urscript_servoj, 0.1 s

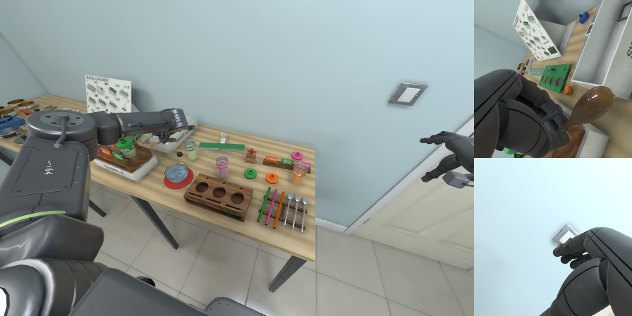R joints 130 81 -123 125 -140 48 -113, 548 -319 334, 53 0 -85, 85 0 53, 81, tips 13 -10 103, 18 89 104, 3 90 105, -11 90 102, -24 88 86. L joints 101 55 -123 75 49 -81 86, 571 536 165, -16 35 -92, -49 -84 -23, 3, tips 13 -30 105, 20 -45 105, 6 -45 105, -8 -36 47, -18 -35 43. Torso joints 774. Base. Head 19 43. Camera 132 27 600, 69 24 -68, 33 -95 0
servoj([2.2700, 1.4060, -2.1453, 2.1864, -2.4463, 0.8394, -1.9748]) # right
rq_move(0) # right
set_thumb([0.013, -0.010, 0.103]) # right
set_index([0.018, 0.089, 0.104]) # right
set_middle([0.003, 0.090, 0.105]) # right
set_ring([-0.011, 0.090, 0.102]) # right
set_little([-0.024, 0.088, 0.086]) # right
servoj([1.7663, 0.9562, -2.1390, 1.3080, 0.8525, -1.4133, 1.5078]) # left
rq_move(247) # left
set_thumb([0.013, -0.030, 0.105]) # left
set_index([0.020, -0.045, 0.105]) # left
set_middle([0.006, -0.045, 0.105]) # left
set_ring([-0.008, -0.036, 0.047]) # left
set_little([-0.018, -0.035, 0.043]) # left
set_torso([0.774])
set_base([0.000, 0.000, 0.0000])
set_head([0.3330, 0.7502])

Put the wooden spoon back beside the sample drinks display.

servoj([2.2710, 1.4054, -2.1448, 2.1861, -2.4448, 0.8405, -1.9757]) # right
servoj([1.7336, 1.0194, -2.1265, 1.3164, 0.9202, -1.4109, 1.6638]) # left
rq_move(255) # left
set_thumb([0.014, -0.048, 0.098]) # left
set_index([0.019, -0.038, 0.102]) # left
set_middle([0.005, -0.037, 0.101]) # left
set_ring([-0.008, -0.036, 0.046]) # left
set_base([0.000, 0.000, -0.0002])
